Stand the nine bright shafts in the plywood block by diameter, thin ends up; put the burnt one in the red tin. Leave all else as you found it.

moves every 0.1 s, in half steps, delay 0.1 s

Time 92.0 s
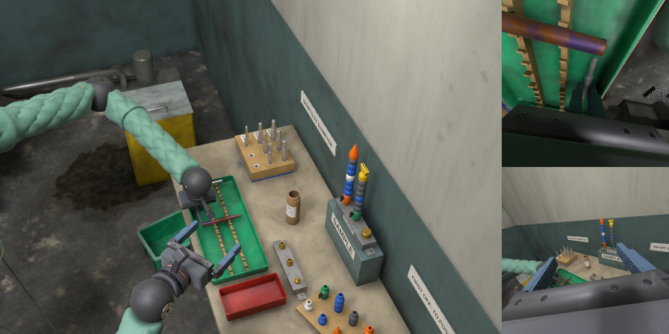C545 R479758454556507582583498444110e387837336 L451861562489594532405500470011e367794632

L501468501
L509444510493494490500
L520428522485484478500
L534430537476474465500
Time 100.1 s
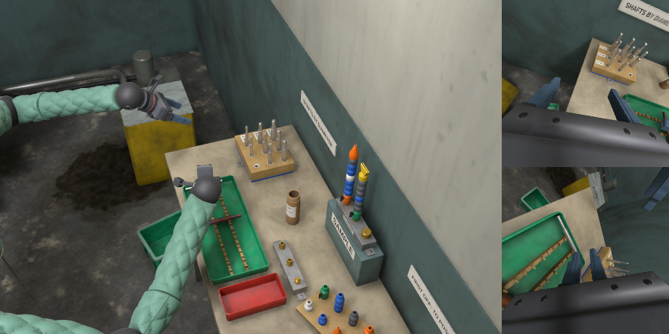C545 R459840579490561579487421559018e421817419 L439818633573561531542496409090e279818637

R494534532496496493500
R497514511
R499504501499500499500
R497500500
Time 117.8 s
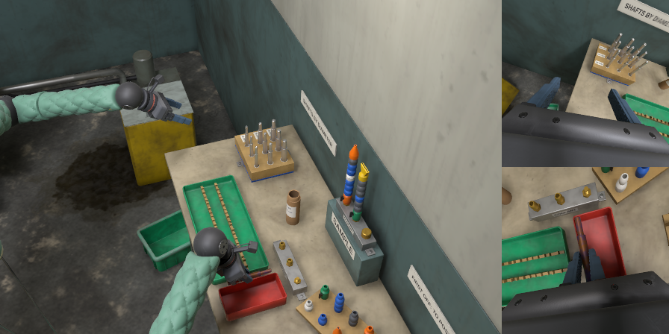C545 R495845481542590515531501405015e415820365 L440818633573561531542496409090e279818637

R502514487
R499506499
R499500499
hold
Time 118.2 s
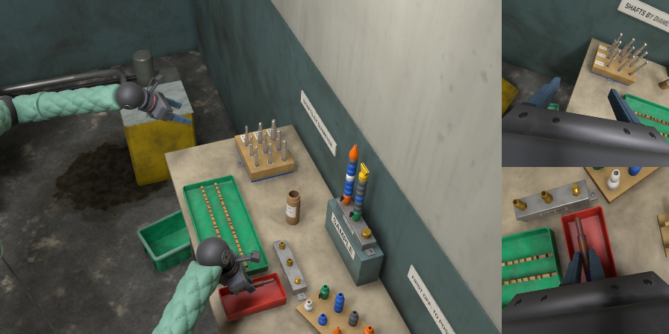C545 R496848478542590514531500405015e413821361 L440818633573561531542496409090e279818637

hold
R496504493
R496514490
R498528491500498500500
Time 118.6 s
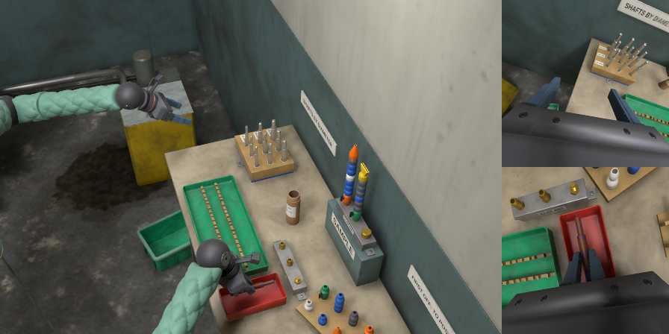C545 R496850477542590514531500405015e412822360 L440818633573561531542496409090e279818637

R497538494
R496542496
R497534497
R499518499
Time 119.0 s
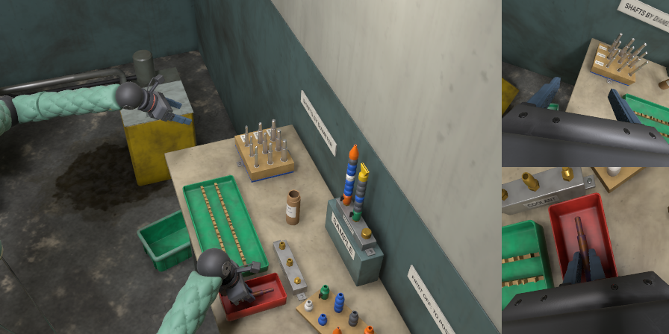C545 R496859476542590514532500405015e410825360 L440818633573561531542496409090e279818637

R499506499500500500513
R499500499
R499498499
hold
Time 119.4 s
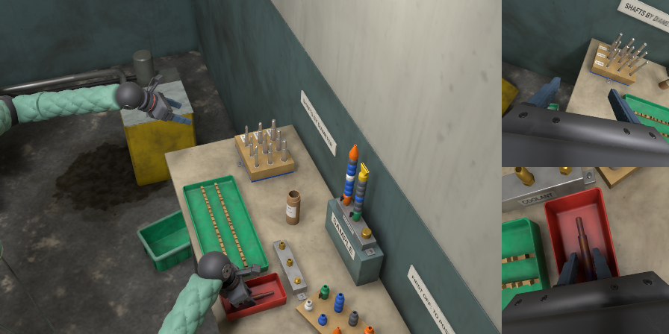C545 R496861476542590514532500405028e410826360 L440818633573561531542496409090e279818637

hold
hold
hold
hold
R496484498
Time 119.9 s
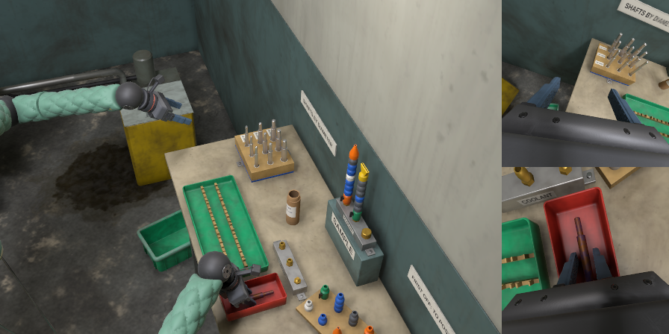C545 R496861476542590514532500405028e409826360 L440818633573561531542496409090e279818637

R493468498
R492444497
R486422494501500501540
R478404490501498499540
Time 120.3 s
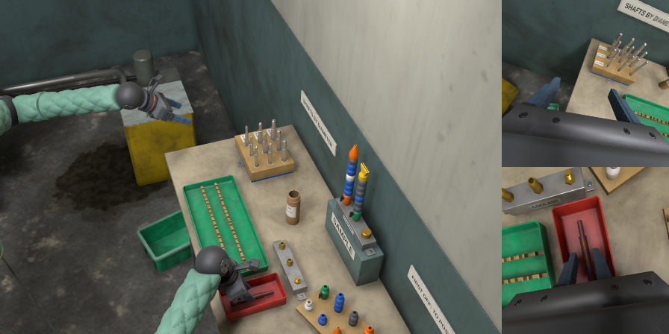C545 R495852476542590514532500405028e411824359 L440818633573561531542496409090e279818637

R469396487502498496540
R457398482502498496539
R442406477502498496500
R431422471503498494500
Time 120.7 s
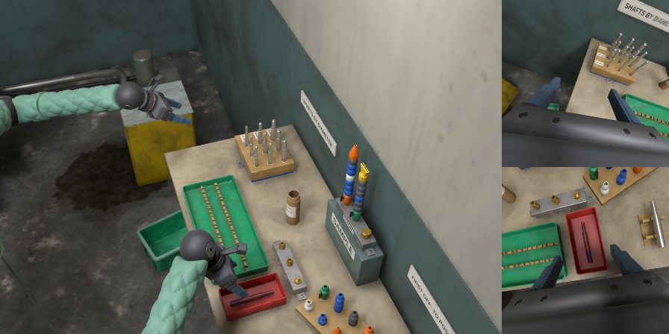C545 R487831473544589516533501406090e413817354 L440818633573561531542496409090e279818637

R424440467503498494500
R425460468502498496500
R436476474
R456488481
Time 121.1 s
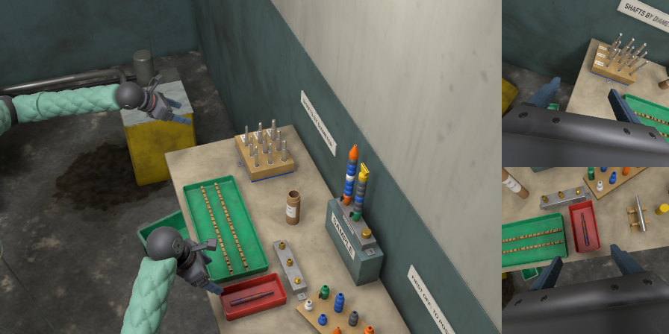C545 R470819466547586518534501406090e409814343 L439818633573561531542496409090e279818637

R472494490500500500500
R486498494
hold
hold
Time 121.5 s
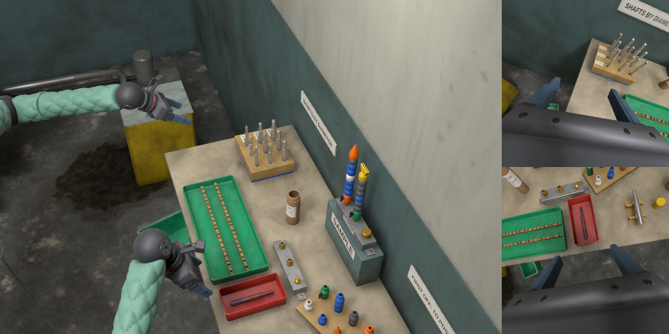C545 R466818465547586518534501406090e408815341 L440818633573561531542496409090e279818637

hold
hold
hold
hold
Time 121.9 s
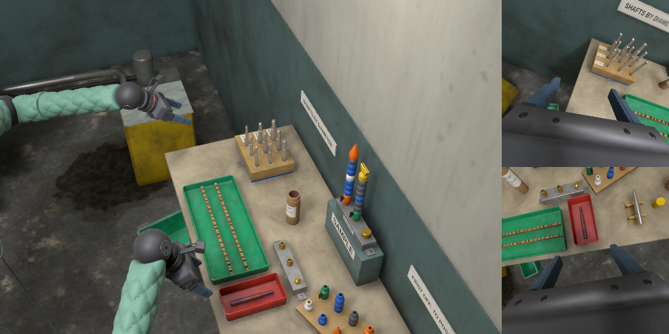C545 R466818464547586518534501406090e408815341 L440818633573561531542496409090e279818637

hold
hold
hold
hold
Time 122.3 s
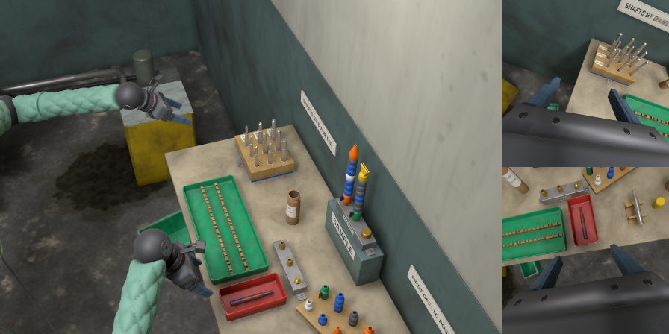C545 R466818465547586518534501406090e408815341 L440818633573561531542496409090e279818637

done
